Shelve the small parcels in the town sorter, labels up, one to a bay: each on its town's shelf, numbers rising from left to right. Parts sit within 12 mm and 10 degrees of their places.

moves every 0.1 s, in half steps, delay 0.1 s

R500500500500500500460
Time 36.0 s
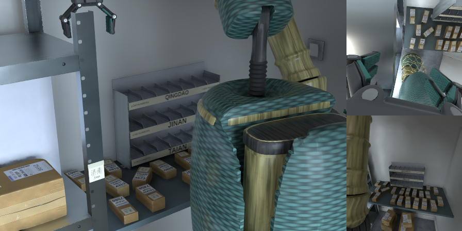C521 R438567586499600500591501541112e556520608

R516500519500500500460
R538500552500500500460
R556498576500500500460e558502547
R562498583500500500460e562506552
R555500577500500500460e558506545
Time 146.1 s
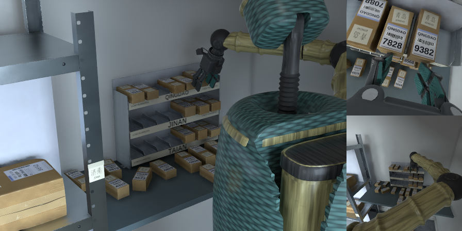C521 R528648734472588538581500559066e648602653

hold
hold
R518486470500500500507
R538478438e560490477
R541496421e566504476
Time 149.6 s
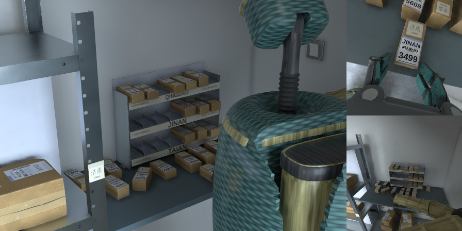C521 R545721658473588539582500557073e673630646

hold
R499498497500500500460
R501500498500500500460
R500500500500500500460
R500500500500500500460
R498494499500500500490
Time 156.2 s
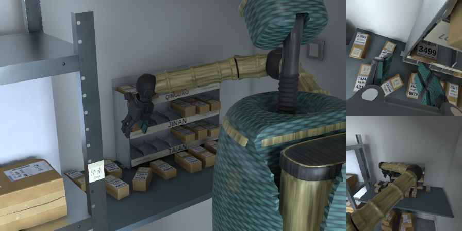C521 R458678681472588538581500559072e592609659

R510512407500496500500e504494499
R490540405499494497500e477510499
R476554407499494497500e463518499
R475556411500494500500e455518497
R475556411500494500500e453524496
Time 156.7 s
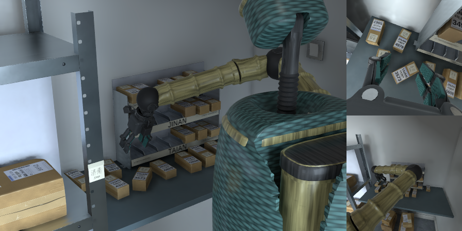C521 R458685656470588537578500563073e591609659

R475552417498494499500e453528496
R477548426498494499500e456524495
R481538440e464520495
R486530452500496500500
R491520468
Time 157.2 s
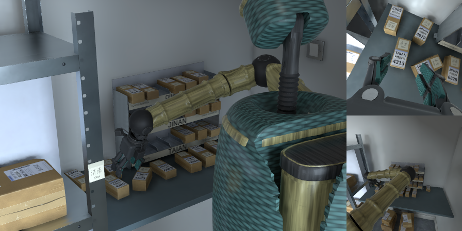C521 R452698636469588535575500566073e579615657

R496508486
hold
hold
hold
R497544501
R495586503500502500500e485552502
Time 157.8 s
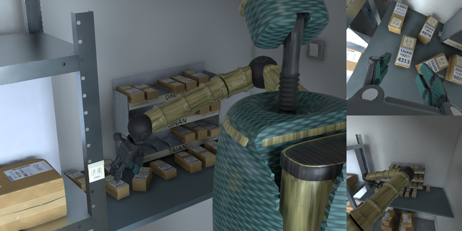C521 R452700634469588535574500567073e576616657

R497588501e489560503
R500566500
R501540498
R501524498
R500512500
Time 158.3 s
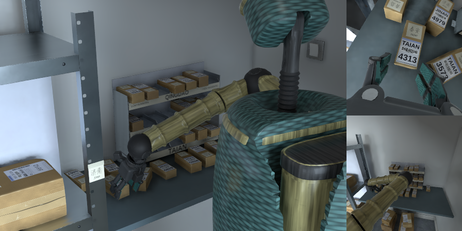C521 R451718634469588535575500566073e573627657

hold
hold
hold
R500500500500500500460
R500500500500500500460
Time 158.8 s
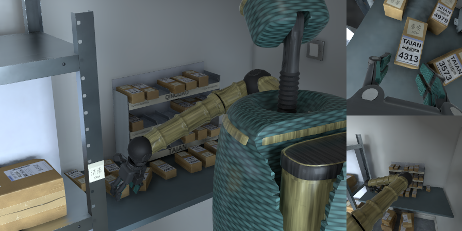C521 R451720634469588535575500566073e573628657

R501500498500500500460
R501498498500500500460
R500492500500500500490
R500460500500500500490e506478500
R503426503500500500490e515458500
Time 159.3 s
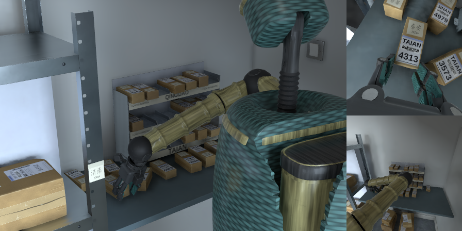C521 R451720634469588535575500566053e573628657

R522418517e537454507
R541428536500502500500e559458512
R561460552e576470513
R575488563500504500500e588488514
R578496566e590496513
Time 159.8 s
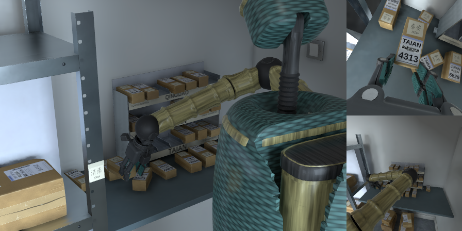C521 R460703641469588535575500566053e586617659

R578502566500504500500e591496509
R581504565500504500500e591498505
R580502567500504500500e587500502
R580502567503504499500e586500499
R579502564503504499500e583504496
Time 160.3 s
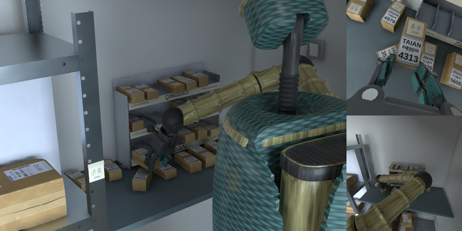C521 R482703660470588536577501563053e611617661

R579502564500504500500e586504493
R579500564500504500500e583500490
R570502557500504500500e573498489
R558502549500504500500e560500489
R545500539e545502491
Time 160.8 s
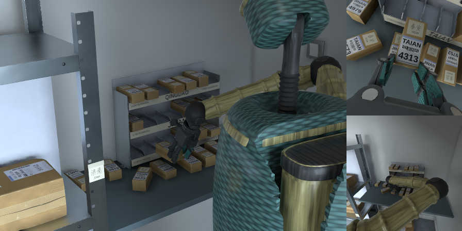C521 R503704677471588537580500561053e634617659

R535500528e536502492
R519500514503502499500
hold
R498498499
hold
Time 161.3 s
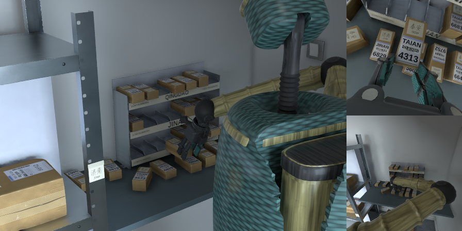C521 R511704684472588538581500559053e641617658

hold
hold
R472508535499500502500
R445516571e443514514
R436516587e433516515
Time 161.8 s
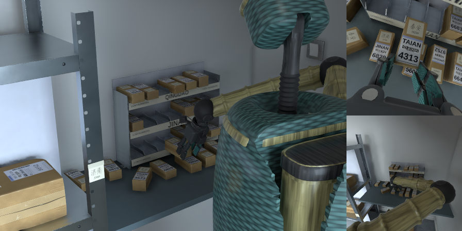C521 R509704687472588538581500559053e639618658

R438508586e431514512
R447502571e441512509
R455502557e448512507
R464504548e461514505
R471506539
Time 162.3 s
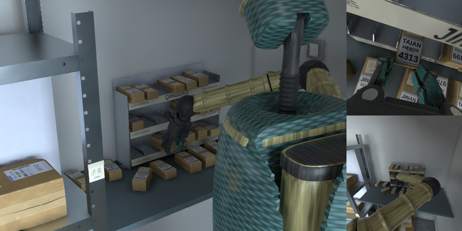C521 R494707706472589537581501559053e621621661

R482504526
R490502512
hold
hold
hold
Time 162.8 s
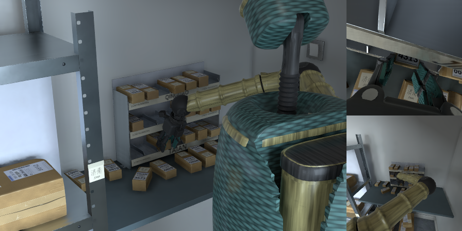C521 R489709714472588538581500559053e616623662

hold
R497500501500500500513
hold
R500500500
hold
R512492483
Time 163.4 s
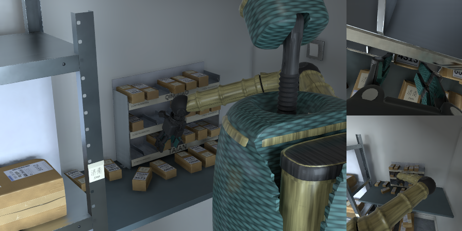C521 R489709714472588538581500559066e615623662

R532476458
R552468439500502500500e565478493
R565474430500504500500e574480489
R571482432498506499500e575486488
R574488435498508499500e574488485
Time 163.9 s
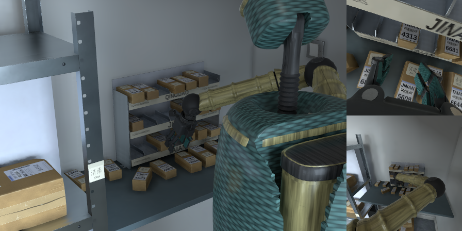C521 R501703700473588539582500557066e628618660

R571490440498508499500e570490484
R563492446499506497500e559492485
R552496455499504497500e550496486
R540498464
R528498477498502499500
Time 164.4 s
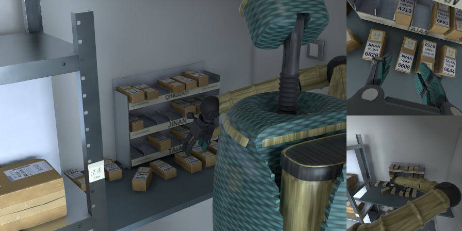C521 R518701686475588540585500553066e646616656

R511498491
hold
hold
hold
R500542500
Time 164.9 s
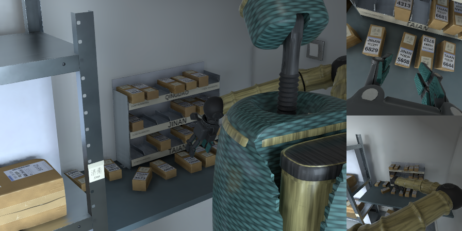C521 R521701684475588540585500552066e650616655

R498582499e484542510
R497586501e489546509
R500566500e492534506
R501542498502500501500
R501524498
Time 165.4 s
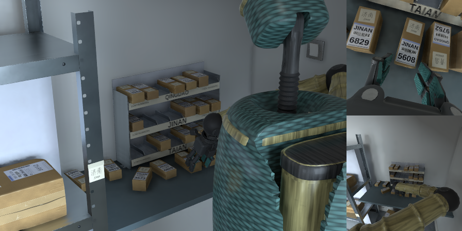C521 R521719684476588540585500552066e647624657

R499510497
hold
hold
hold
R500500500500500500460
R500500500500500500460
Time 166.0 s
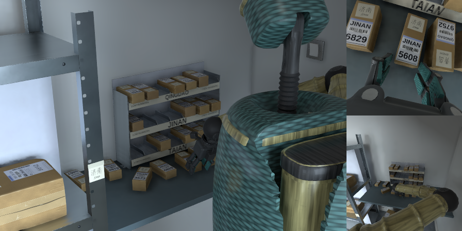C521 R521721684475588540585500552066e646626657

R500500500500500500460
R498498499500500500460
R498498499500500500490
R498498499500500500490
R500476500500500500490
R500436500
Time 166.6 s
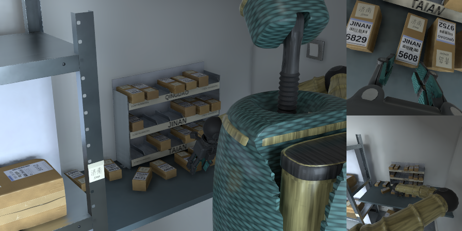C521 R521720684475588540585500552053e646626657

R498406499e518454491
R499394497500496500500e516454488
R493394496500494500500e512454489
R481394494500494500500e500450492
R474402490501494498500e491454495
